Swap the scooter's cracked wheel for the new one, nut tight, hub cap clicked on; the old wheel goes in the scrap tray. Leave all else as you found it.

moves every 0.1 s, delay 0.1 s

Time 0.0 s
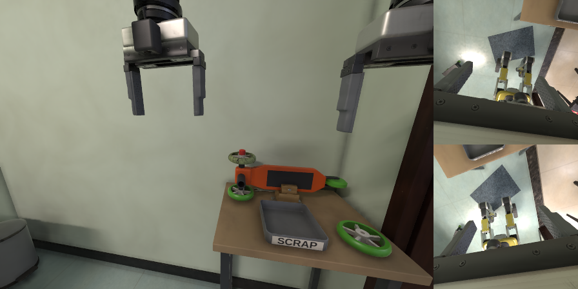C514 R559509296500600500597500475110e585480233 L478504315500600500597500475110e429479271 E515513

hold
E490511
E465536
E435567
E413590
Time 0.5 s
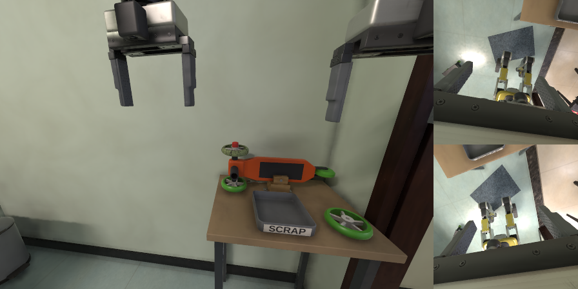C518 R554507300500600500598500482110e584478240 L471502313500600500598500482110e426477265 E510517

E411592
E431572
hold
hold
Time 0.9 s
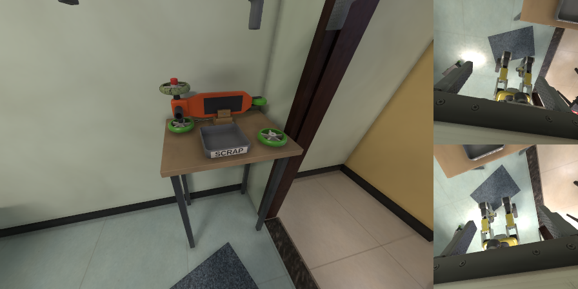C539 R526499315500600500599500516110e575470268 L443494299500600500599500517110e417468239 E491538

hold
hold
hold
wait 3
L500501502501501500500
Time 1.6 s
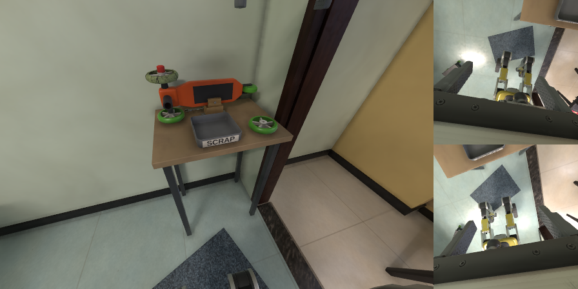C541 R522498316500600500598500520110e573469271 L441493297500600500598500520110e417467236 E489540

L499502506502501501500
L497504510504502501500
L497506514506504501500
L496507517507505502500e492505505
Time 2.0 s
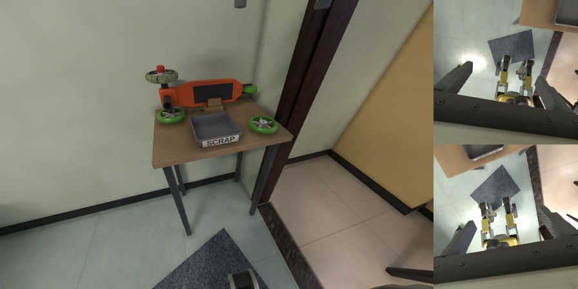C541 R522498316500600500598500520110e573469271 L440494300499600504598500518110e416468236 E489540

L495507521509506503500e490507507
L495507525511507503500e489507507
L495507528512509503500e489508507
L495506532514510504500e488509508
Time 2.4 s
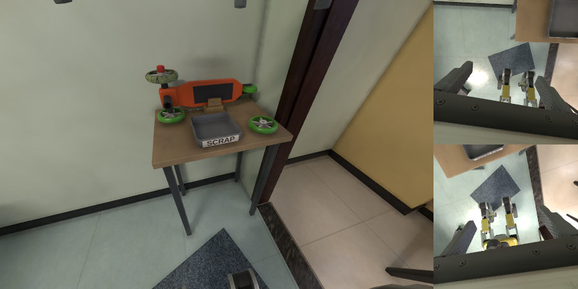C541 R522498316500600500598500520110e573469271 L438497310496598519600502508110e413470239 E489540

L496505535517511505500e487511508
L497501538519513505500e485512507
L497497539521515506500e484513508
L499493540523516507500e483515508
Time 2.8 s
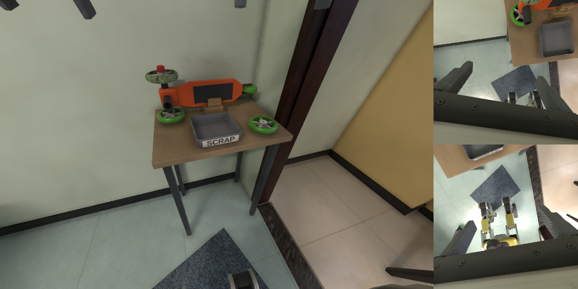C541 R522498316500600500598500520110e573469271 L436498325495590543599510491110e407475242 E489540

L501488540525516508500e483517507
L503481539527517509500e483518507
L504474535530518510500e481520506
L506467530532519511500e480521504
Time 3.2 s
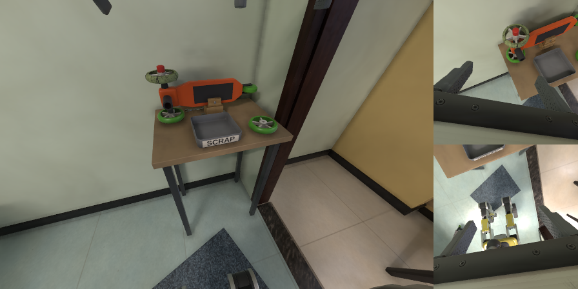C541 R523498316500600500598500520110e573469271 L437492342500567574592529474110e400481246 E489540

L507460524534518513500e481522504
L509455516536518516500e482523503
L512453507537518519500e482524502
L516454498539518523500e483523501
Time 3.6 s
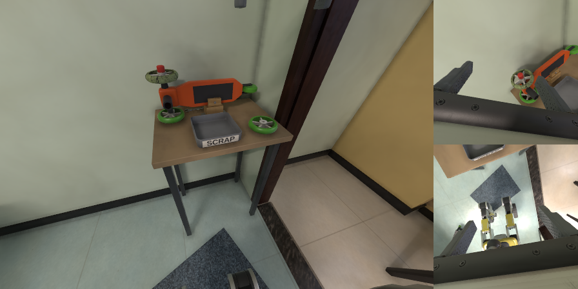C541 R523498316500600500598500520110e573469271 L441474351514524596574562474110e392491248 E489540

L523458489540518527500e485522500
L532466479541517531500
L540474470542517534500
L546484461542517536500
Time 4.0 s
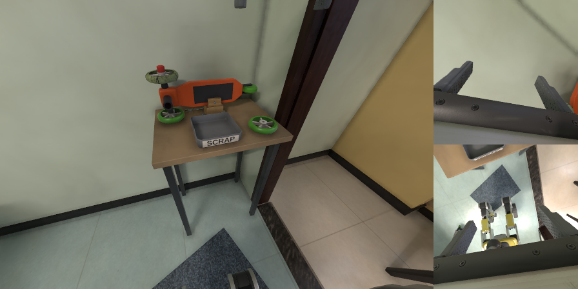C541 R523498316500600500598500520110e573469271 L452458345539478589537593507110e386500248 E489540

L548495453542516537500
L548507446543516537500
L545521442543517537500
L541535441543518537500
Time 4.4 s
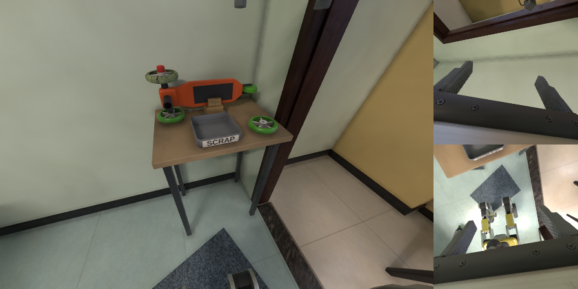C541 R522498316500600500598500520110e573469271 L472458324575463555494579560110e383506248 E489540

L534547442542518536500
L526557444540518535500
L517565448539519534500e496512500
L507571454537520534500e496513501
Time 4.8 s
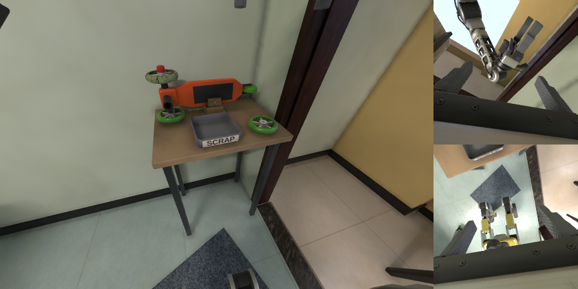C541 R522498316500600500598500520110e573469271 L485479299598489516487522597110e381511247 E489540

L497575462535520534500e497511500
L488575468532520533500e497510499
L480573475529521532500e497509499
L472568481526520531500e498508499
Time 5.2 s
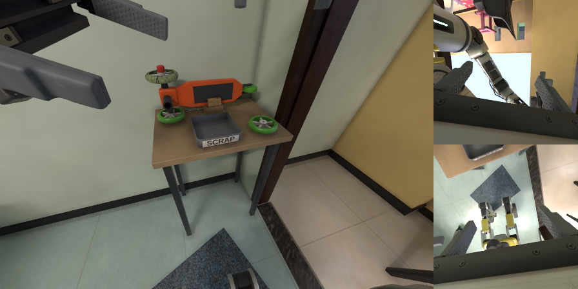C541 R523498316500600500598500520110e573469271 L483511284593536493518473594110e379516247 E489540

L466563487523519530500e497509498
L462556492521518529500e498507498
L460549495518518528500e498505498
L459541498515516527500e499504499
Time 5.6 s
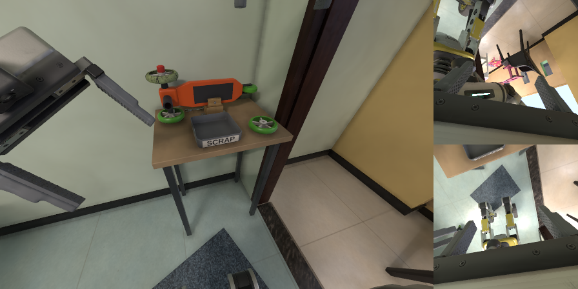C541 R522498316500600500598500520110e573469271 L468537279566575489557460571110e377520245 E489540

L459534500512514525500e498507499
L460527501510512523500e499506499
L463522502508511521500e498505498
L466516502507509519500e499503498
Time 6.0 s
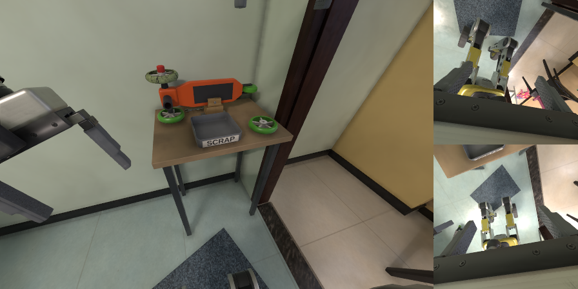C541 R523498316500600500598500520110e573469271 L451550279533594494582475551110e376523244 E489540

L469512501505508517500e500502499
L474509501504506515500e500502500
L479507501503505512500e500503500
L483504501502504509500
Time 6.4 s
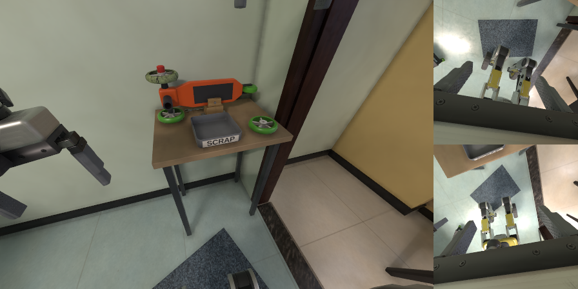C541 R522498316500600500598500520110e573469271 L438556279509600499591492540110e376524244 E489540

L487502501501503507500
L492501500501501505500
L496501500
hold
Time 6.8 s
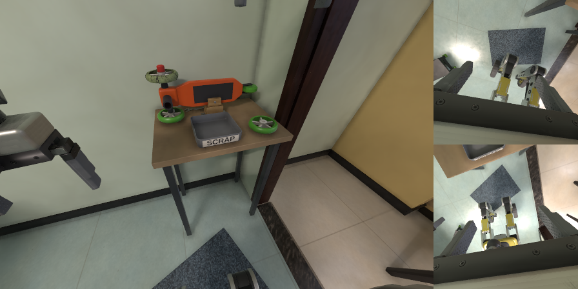C541 R522498316500600500598500520110e573469271 L433556279500600500593500537110e376525243 E489540

hold
hold
R500498500 L500498500
R500493500e501492500 L500493500e500494502
R500486500e501484500 L501486500e500486502
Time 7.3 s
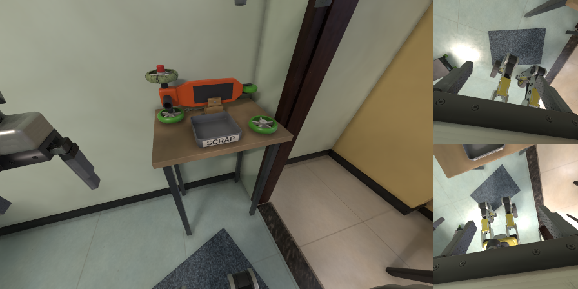C541 R523497316500600500598500520110e573469271 L433556279500600500593500537110e376525243 E489540

R500480500e500479500 L501480500e500480501
R500475500e498479500 L500475500e501477501
R500475500e498479500 L500474500e501477501
R500478500e499480500 L500478500e500479501
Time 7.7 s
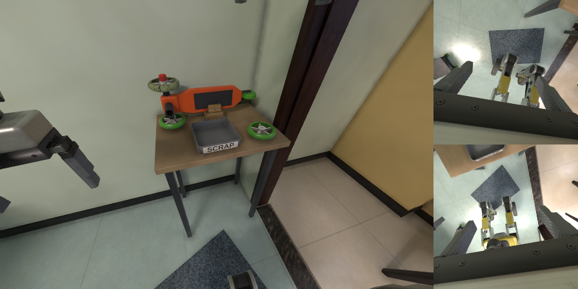C541 R523496316500600500598500520110e573470271 L433555280500600500593500537110e376526243 E489540

R500480500e500480500 L500480500e500480500
R500480500e500480500 L500481500e500480500
R500481500e501480500 L500481500e500480500
R500480500e500480500 L500480500e500480500
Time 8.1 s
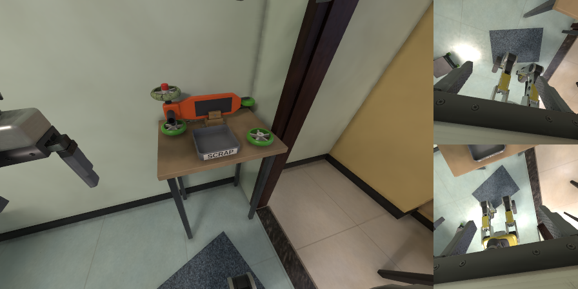C541 R523496316500600500598500520110e572470271 L433555280500600500593500537110e376525244 E489540

R500480500e500480500 L500480500e500480500
R500480500e500480500 L500480500e500480500
R500481500e501480500 L500481500e500481500
R500486500e503480500 L500486500e499482499
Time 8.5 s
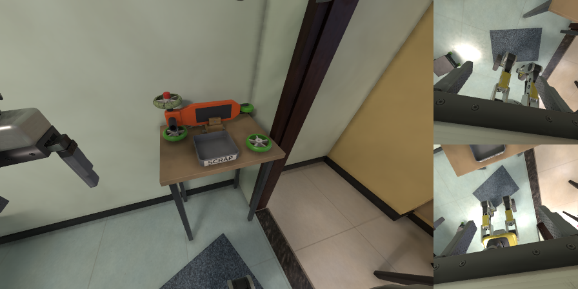C541 R523496316500600500598500520110e572470271 L433555280500600500593500537110e376525244 E489540

R500493500e503487500 L500493500e499488499
R500498500
hold
hold
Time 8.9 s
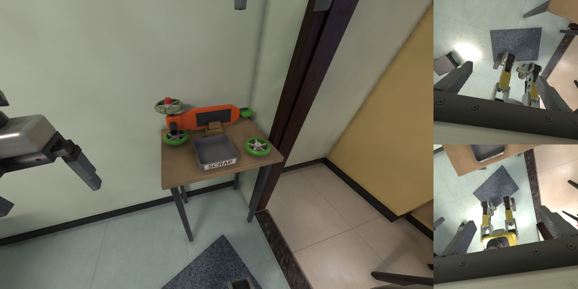C541 R523498316500600500598500520110e573469271 L433557279500600500593500537110e376525243 E489540

hold
hold
B506500494
B520500481
B536499466
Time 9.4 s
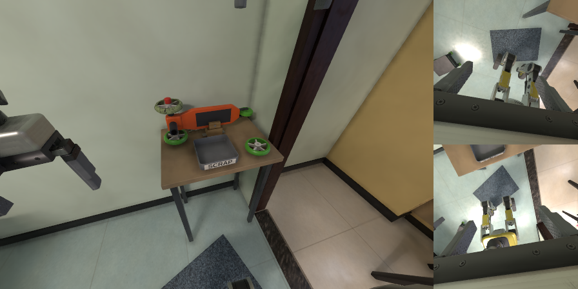C541 R523498316500600500598500520110e573469272 L433556280500600500593500537110e376525244 E489540

B547498456
B548498454
L501500500500501500500 B541498461
R501499498 L500499499 B527499474
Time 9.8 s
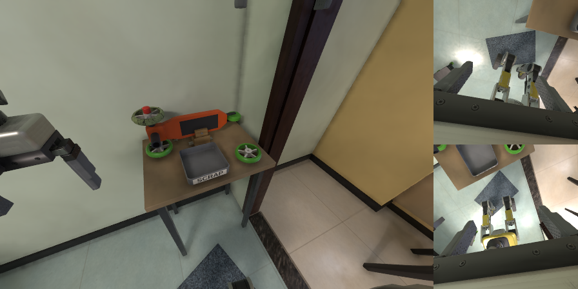C541 R523498316500600500598500520110e573469271 L434557279500600500593500537110e376525243 E489540

B512500492
R499499497 B507500512
B513500531
R498500502 L499501500500499500500 B524501546
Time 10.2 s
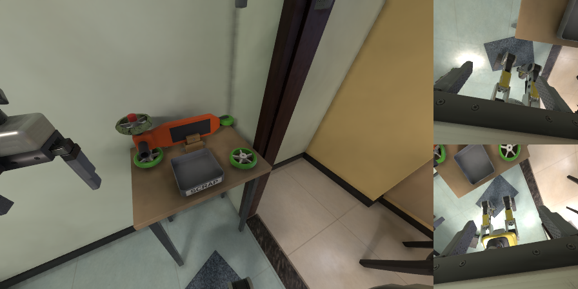C541 R523498316500600500598500520110e573469272 L433556280500600500593500536110e375525244 E489540

B532502558
B536502564
L499500499 B536502564
B533502558
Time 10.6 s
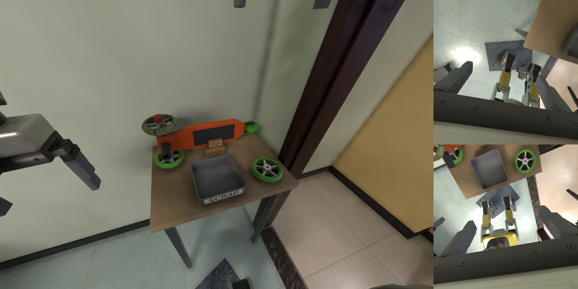C541 R522498316500600500598500520110e573469271 L433557279500600500593500537110e376525243 E489540

B527501547
B517501531
L501499500 B507500513
R502499498
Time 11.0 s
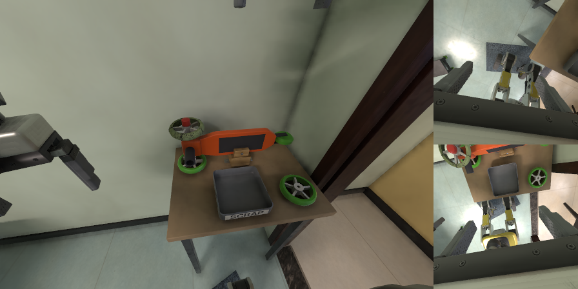C541 R522498316500600500598500520110e573469271 L433557279500600500593500537110e376525242 E489540

hold
hold
hold
hold
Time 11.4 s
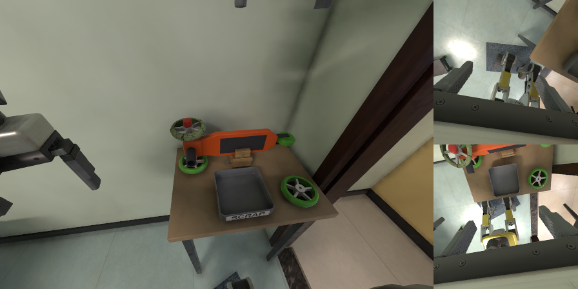C541 R523498316500600500598500520110e573469271 L433556279500600500593500537110e376525243 E489540

hold
R502510507500504500460e505506509 L506500509500500500460
R504523516500509500460e510514520 L511499520500500500460
R507537528499515500460e512518524 L517499530500500500460e514489528
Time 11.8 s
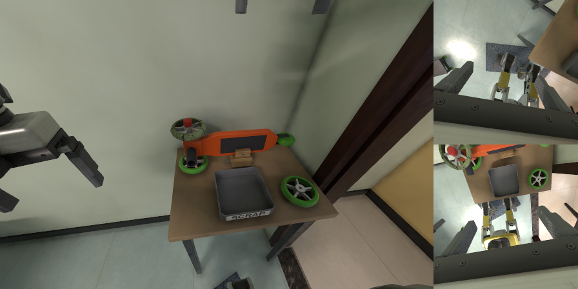C541 R523500318500600500599500516092e574470273 L435556282500600500593500537092e376525245 E489540

R508546534500519500473e509517523 L520499534500499500467e518486530
R509551537500521500500e509521525 L521498536e521489532
R509553538500521500500 L522498536e522489530
R509553539500521500500e504524526 L522498537e524486527
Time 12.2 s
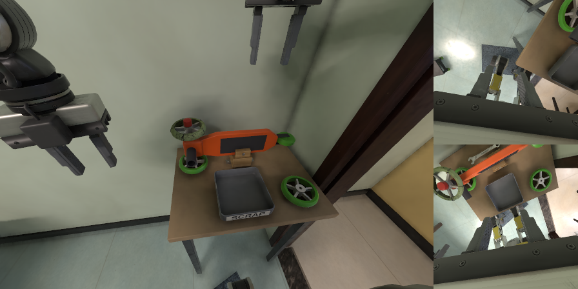C541 R526520332500600499599500488050e578478283 L443556297500600500593500538044e384521258 E489540

R509552538501521500500e503527526 L521498537e525488526
R510552538501522500500e503531527 L521498537
R509553538500522500500e500534527 L521498536
R505551537500523500500e494532525 L521499536
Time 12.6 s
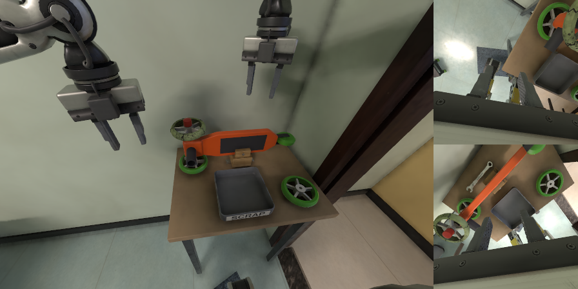C541 R530543349500600499590500457050e579490295 L452555313500600500593500538044e394516269 E489540

R499549535501525500500 L521499536500499500500
R484543533501529500500 L521498537
R469536530501535500500e461526523 L522498537
R456530526501539500500 L521498537
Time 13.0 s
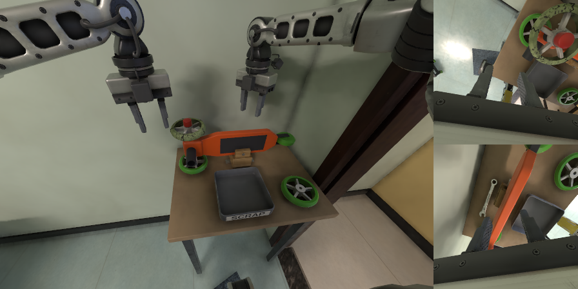C541 R527563364500600499566500424050e572502305 L462554328500600499592500539044e408515280 E489540

R451526522501539500500 L521498536
R458519517501532500500 L521498536
R470512512500522500500 L521498536
R485505506500511500500 L518499530501499500500
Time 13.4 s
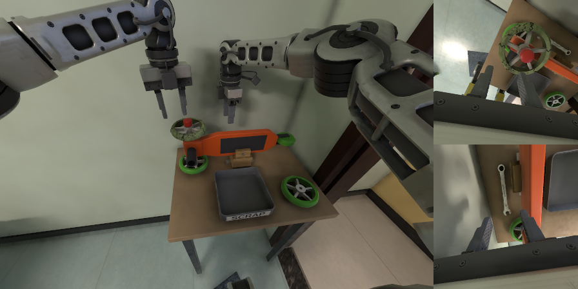C541 R510574372500600500520500402050e551513312 L471553344500600499592500539044e426514287 E489540

R494501502 L513499522
L506499512
hold
hold
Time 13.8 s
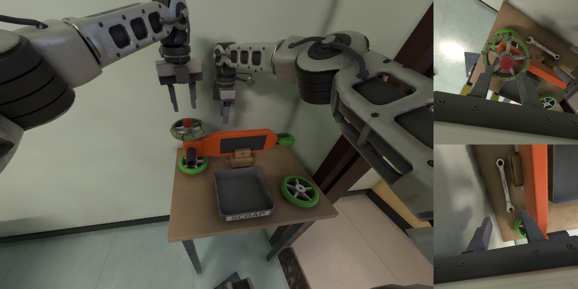C541 R507575373500600499514499401050e545517312 L475553352500600500592500539044e442514290 E489540

hold
hold
hold
R504512501501500500487
R509526502
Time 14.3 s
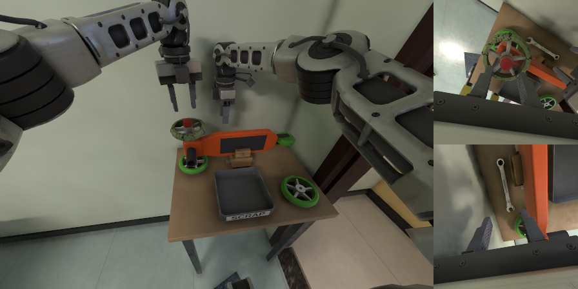C541 R507575373500600500514500401050e545516312 L475553352500600500592500539044e442514290 E489540

R513542504500501500500
R514552505 L501501500
R510556503 L500508500
R505555501 L501516500
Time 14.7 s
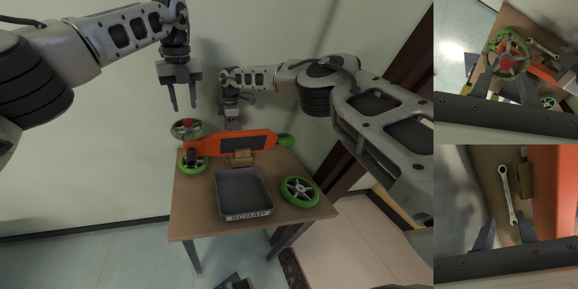C541 R513594375500600500513500401037e549524314 L476553352500600500592500539044e442514290 E489540

R501549501 L500522500
R500542501 L501524501
R500532500 L501522501
R499523499 L501518500
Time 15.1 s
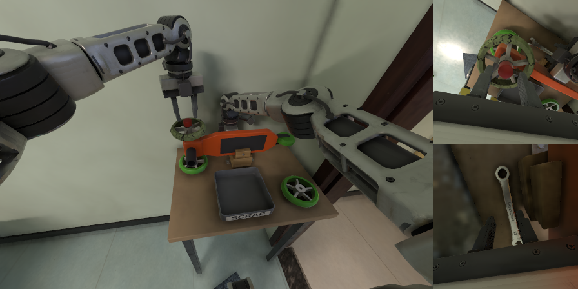C541 R513614375500600500513500401037e546537314 L476563352500600500592500539044e439518291 E489540

R500512500 L500510500
R500504501500500500463 L500504500500500500460
R500500500 L500500500500500500460
L500500500500500500471
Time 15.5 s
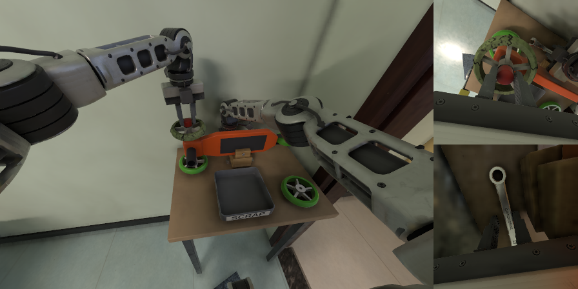C541 R513618375500600500513500401013e544542314 L476567352500600500592500539027e438521291 E489540

hold
R500498501 L501499500
R500488500 L501493500
R500474500 L501485500
R501457500 L501473500
